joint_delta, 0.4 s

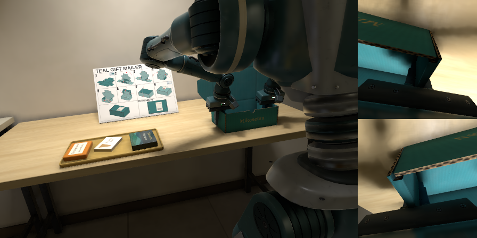R joints 80 39 -110 97 60 -58 70, 502 -176 22, 30 1 -95, -1 100 0, 9. L joints 81 19 -111 91 61 -64 84, 494 54 27, 31 0 -95, -1 100 0, 10. Torso joints 403. Base. Camera -395 394 380, 93 -17 -33, -21 -97 -8

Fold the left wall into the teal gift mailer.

R485496495490483520506491 L480499496474493520486499 T499
